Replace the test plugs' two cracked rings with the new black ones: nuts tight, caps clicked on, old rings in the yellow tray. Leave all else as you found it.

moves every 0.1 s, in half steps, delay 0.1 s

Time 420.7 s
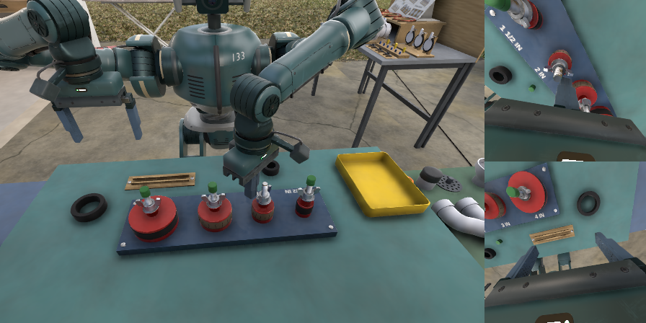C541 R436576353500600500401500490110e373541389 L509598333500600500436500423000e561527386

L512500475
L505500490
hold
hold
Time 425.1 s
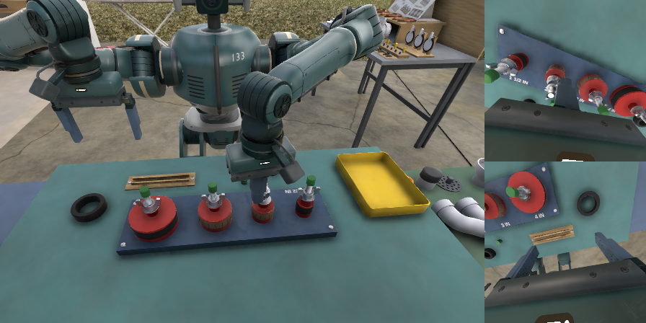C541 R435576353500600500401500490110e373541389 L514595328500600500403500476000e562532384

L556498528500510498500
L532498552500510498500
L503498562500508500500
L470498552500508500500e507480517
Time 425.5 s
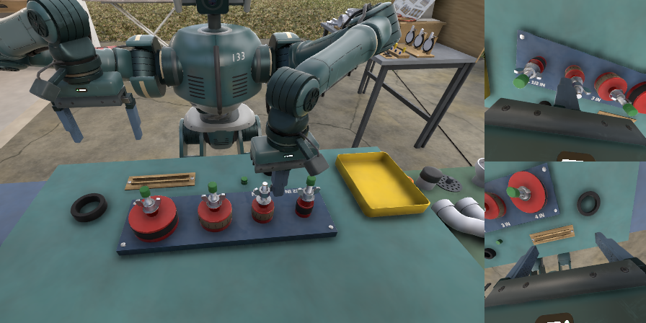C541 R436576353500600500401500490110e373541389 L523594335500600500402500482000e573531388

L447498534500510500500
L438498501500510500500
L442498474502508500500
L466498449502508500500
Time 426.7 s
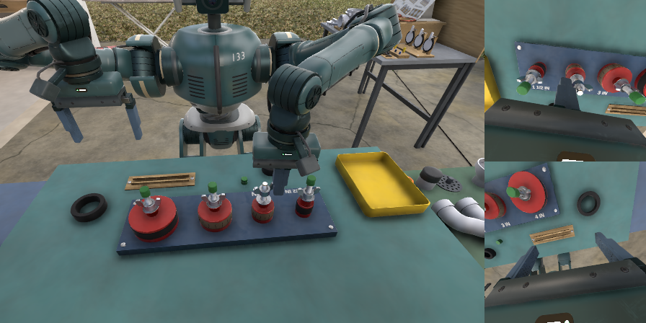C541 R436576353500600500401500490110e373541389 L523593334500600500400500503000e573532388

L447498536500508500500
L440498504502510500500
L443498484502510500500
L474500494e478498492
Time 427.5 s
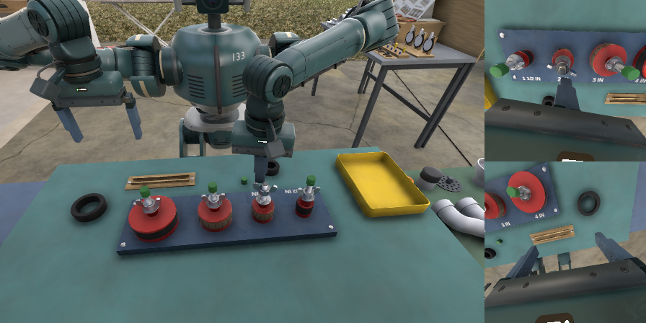C541 R436576353500600500401500490110e373541389 L515593341500600500401500511000e571529389

L508500501500500500540
L500500502500500500540
L500500502500500500540
L500500500500500500537
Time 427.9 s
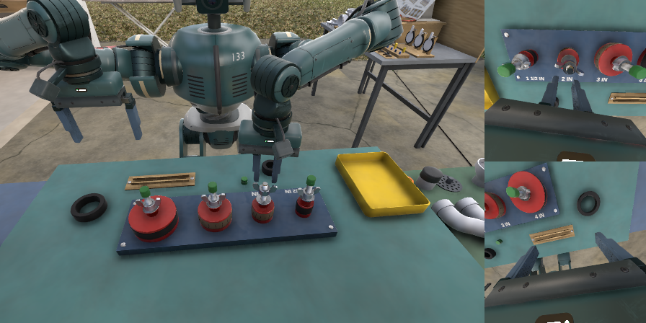C541 R436576353500600500401500490110e373541389 L517593341500600500401500511031e574529390

hold
hold
hold
hold
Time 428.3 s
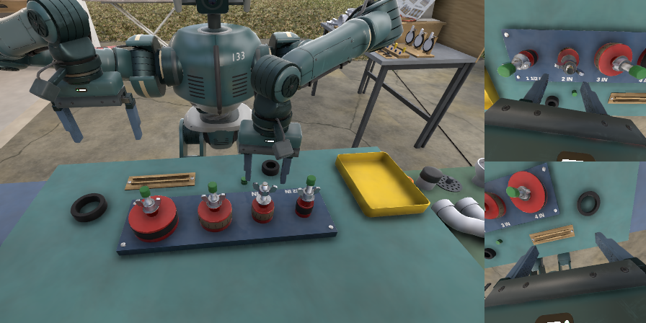C541 R436576353500600500401500490110e373541389 L517593341500600500401500511063e574529390

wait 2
L499502482500504500500
L496504466500508500500
L495504464500510500500
L496504472500510500500
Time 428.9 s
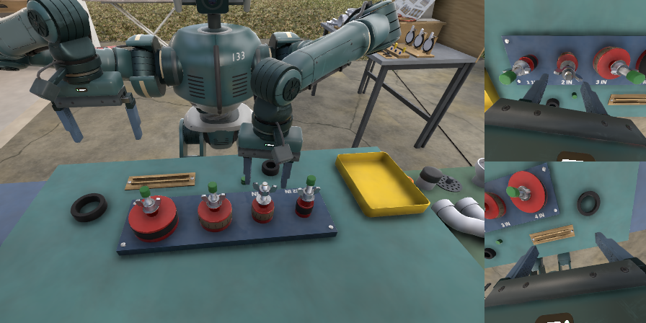C541 R436576353500600500401500490110e373541389 L517593338500600500401500514063e572531388

L499502484
L500502496500502498500
hold
hold
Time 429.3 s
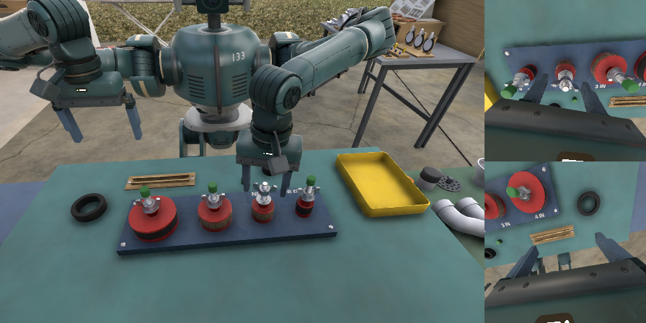C541 R436576353500600500401500490110e373541389 L516594334500600500402500519063e570533386

L500500500500500500460
L500500500500500500460
L500500500500500500460
L500500500500500500460
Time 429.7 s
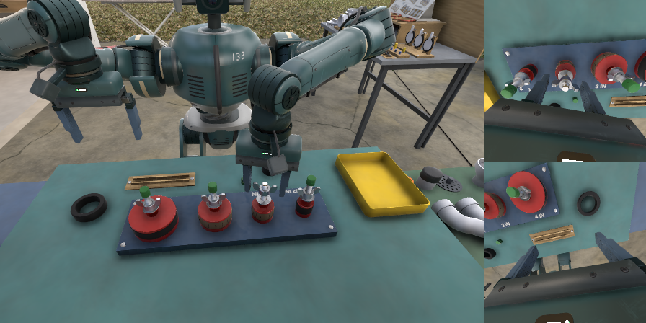C541 R436576353500600500401500490110e373541389 L516594334500600500402500519055e570533386

L502500500500500500490
L502500500500500502490
L502498498500492500490
L500498498500456500500e494488506
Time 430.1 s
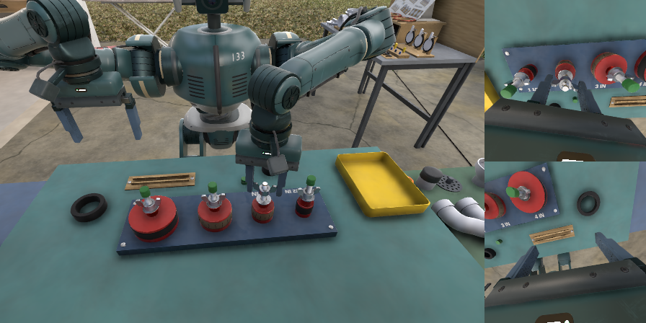C541 R435576353500600500401500490110e373541389 L516594334500600500402500518048e570533386

L500498498500416500500
L502496498500396500500
L502494498498400500500e489474511
L500494500498438500500
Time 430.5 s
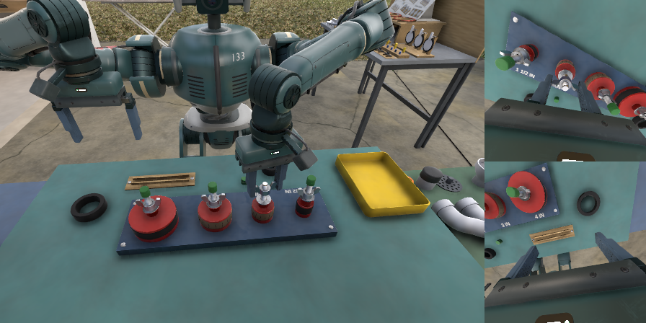C541 R436576353500600500401500490110e373541389 L516594334500600501409500458048e568530387

L500492500
hold
hold
hold
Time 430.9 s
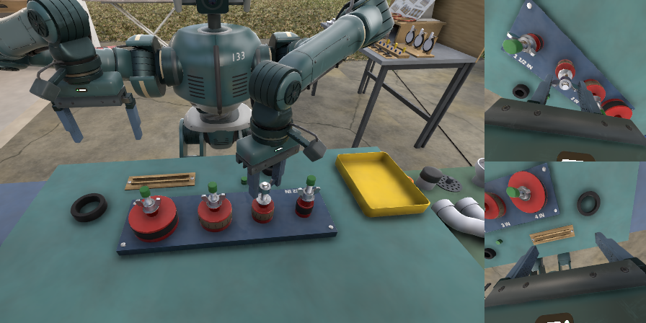C541 R436576353500600500401500490110e373541389 L516592334500600500418500443048e567527388

L500474500
L502448500
L508440507500502500500
L517450517500508500500
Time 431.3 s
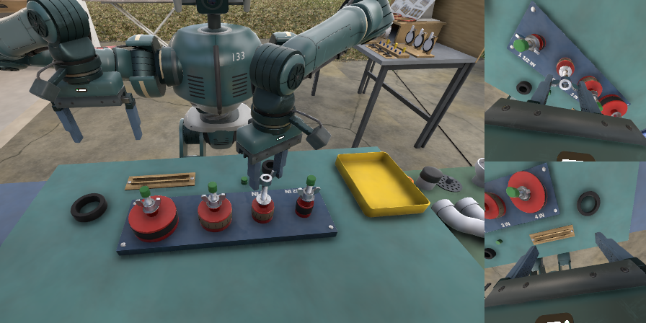C541 R436576353500600500401500490110e373541389 L516585334500600500418500443048e567525389

L535470539500516500500
R500500500 L556490560502524500500e565488547
L567498569502530500500
L569500571500532500500
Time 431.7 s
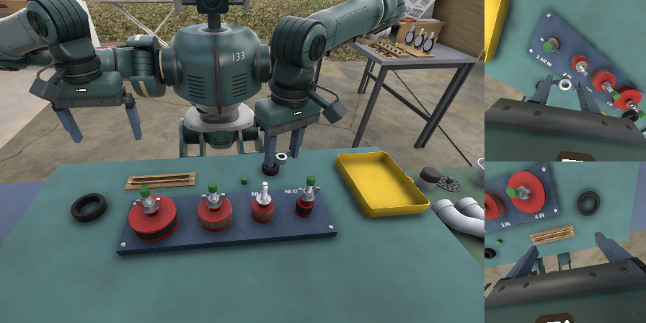C541 R436576353500600500401500490110e373541389 L526580344500600500411500455048e576522397

L571504573500532500500
L571510573502532500500e574520564
L565528569502530498500
L558548562502526498500
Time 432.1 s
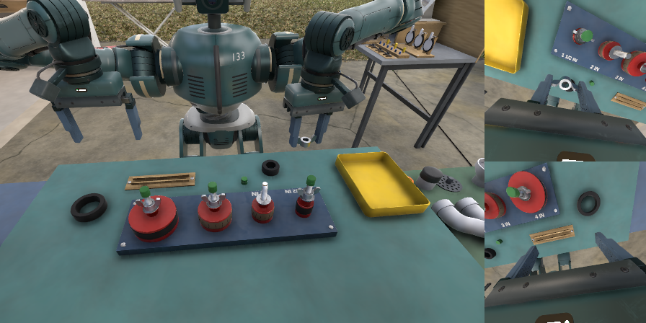C541 R436576353500600500401500490110e373541389 L541581360499600499402499478048e594525410

L541572543502518500500
L524590526502510500500
L509600513e514532495
L504600504500502500500
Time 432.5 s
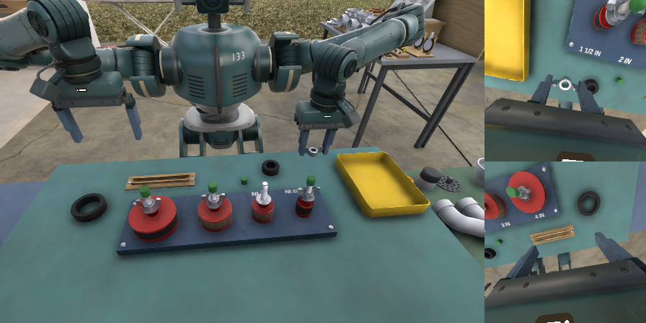C541 R436577353500600500401500490110e373541389 L549599368500600501401500490048e605535418

L500584500e509540481
L500570500e509542483
L500546500
L500524502
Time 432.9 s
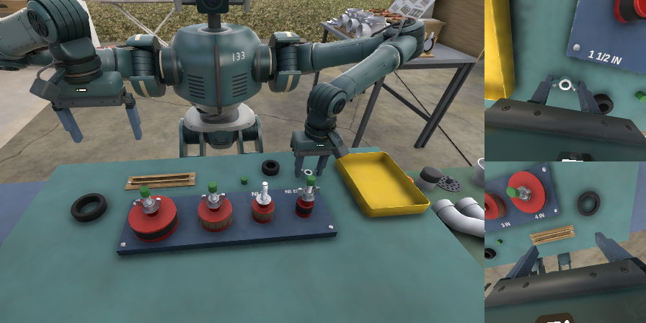C541 R436577353500600500401500490110e373541389 L549616368500600501400500490048e606543414

L500510500
L500504500
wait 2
L500502500
L500500500500500500515
hold
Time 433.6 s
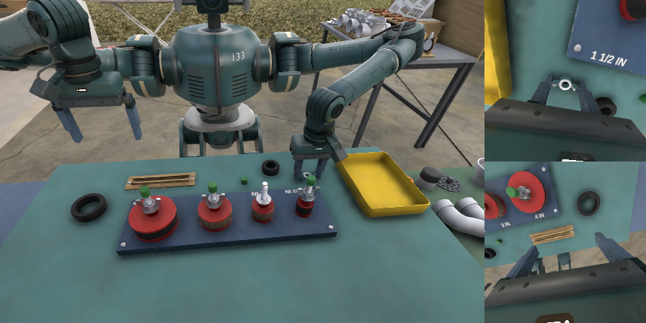C541 R436577353500600500401500490110e373541389 L549618368500600500400500490048e606544413

hold
hold
L500494500
L500468500
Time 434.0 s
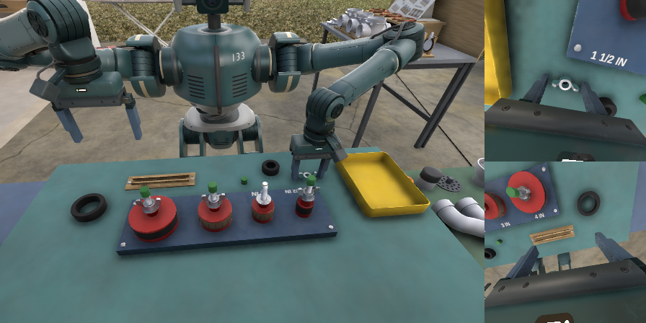C541 R436576353500600500401500490110e373541389 L549618368500600500400500490063e606544413

L498436498
L493412489
L481406481e478458494
L463416461e458450471
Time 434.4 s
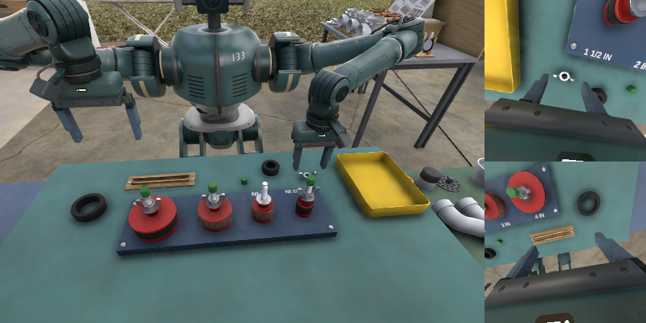C541 R436576353500600500401500490110e373541389 L549606367500600500400500490063e606541415

L446436444
L435464431
L429486425
L427500423
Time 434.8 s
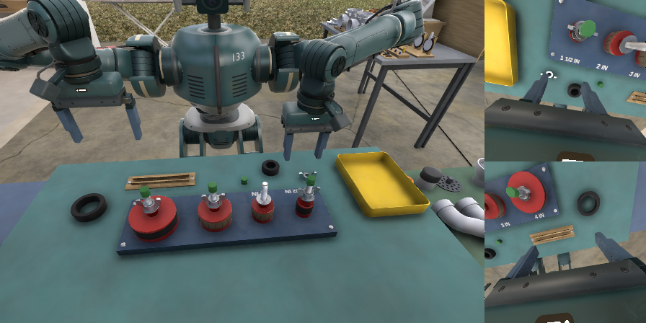C541 R436576353500600500401500490110e373541389 L538591356500600500400500490063e594532405

L425508422e417496434
L431526427
L439544433
L461556457
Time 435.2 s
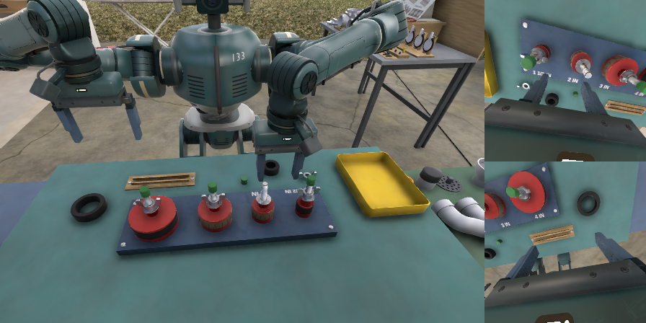C541 R435576353500600500401500490110e373541389 L522593340500600501400500490063e577531390

L483556481
L496534494
L500512498
hold
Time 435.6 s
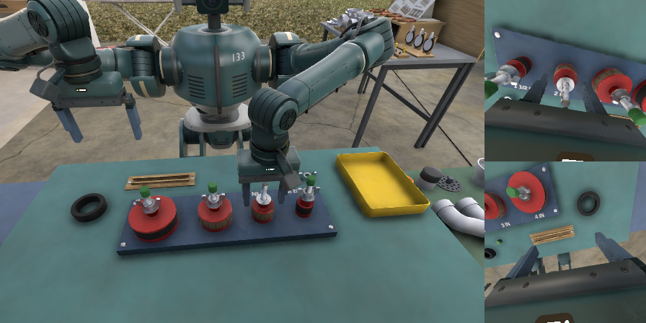C541 R436576353500600500401500490110e373541389 L516603334500600501400500490063e570537384

hold
hold
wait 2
L500508500
L500516500
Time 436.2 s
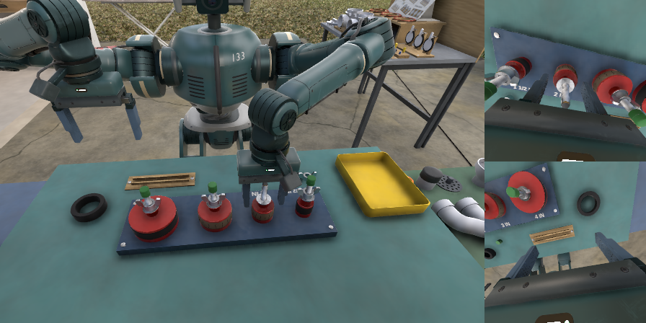C541 R436576353500600500401500490110e373541389 L516603334500600500400500490063e571537384

hold
L500504500
L500502500500500500460
L500502500500500500460
